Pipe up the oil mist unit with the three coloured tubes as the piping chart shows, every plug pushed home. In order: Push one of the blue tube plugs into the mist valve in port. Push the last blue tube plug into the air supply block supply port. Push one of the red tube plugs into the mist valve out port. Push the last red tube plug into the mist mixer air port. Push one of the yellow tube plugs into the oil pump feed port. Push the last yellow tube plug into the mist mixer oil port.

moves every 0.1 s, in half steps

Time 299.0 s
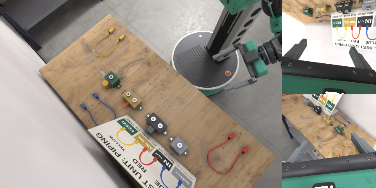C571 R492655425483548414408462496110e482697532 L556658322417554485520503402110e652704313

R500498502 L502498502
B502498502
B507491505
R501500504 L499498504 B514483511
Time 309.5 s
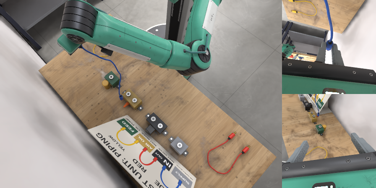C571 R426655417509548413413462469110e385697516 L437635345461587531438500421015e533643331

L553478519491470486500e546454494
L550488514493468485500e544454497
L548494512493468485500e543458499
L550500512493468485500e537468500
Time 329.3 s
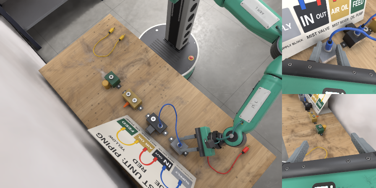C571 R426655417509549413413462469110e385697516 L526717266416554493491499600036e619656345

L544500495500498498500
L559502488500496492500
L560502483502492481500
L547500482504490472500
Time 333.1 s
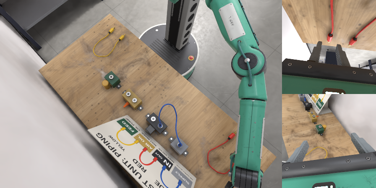C571 R427655417509549413413462469110e385696516 L593720256542584535437499578036e581655328

hold
L504504507
L509514512500498500500
L512520518
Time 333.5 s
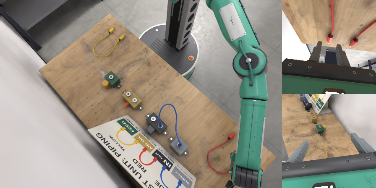C571 R427655417509549413413462469110e385696516 L594723258542584535437499577036e583655329

L512524518
L514526519
L514526519500500498500
L514522518
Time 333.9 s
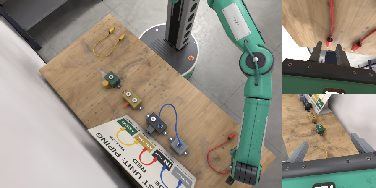C571 R427655417509549413413462469110e385696516 L597728261542584535437500577036e588656330

L511518514
L508512511
L506506507
L503502504
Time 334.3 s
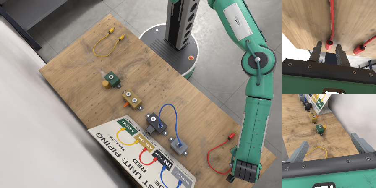C571 R427655417509549413413462469110e385696516 L599732262543583535437500577036e591657331

hold
L499496504
hold
hold
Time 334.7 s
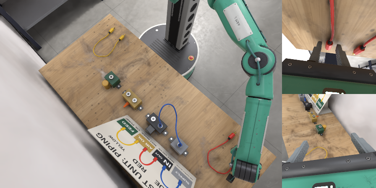C571 R427655417509549413413462469110e385696516 L599732262543583535436500577036e591657331

L501498504498500500464
hold
hold
L498496502
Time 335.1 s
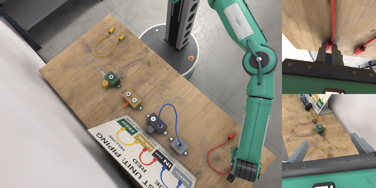C571 R427655417509549413413462469110e385696516 L599732262542584534436500577015e591657331

hold
hold
hold
L496478503e493486497
L491458504500502500500
